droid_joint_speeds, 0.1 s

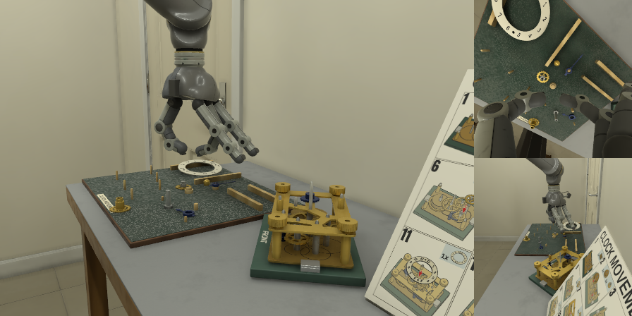R joints -66 58 -48 93 35 63 34, 556 321 91, 0 0 -100, 61 -79 0, 23, tips 0 -24 158, 30 125 157, 0 22 160, -30 123 159. Torso joints 876. Base. Camera 267 -438 267, 45 86 -22, 89 -46 1

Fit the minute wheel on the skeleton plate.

[-0.06, 0.11, 0.06, -0.09, 0.11, -0.06, 0.19, 0.85, 0.000, 0.000, 0.000, 0.000, 0.000, 0.000, 0.000, 0.000, 0.000, 0.000, 0.000, 0.000, 0.000, 0.000, 0.000, 0.00]
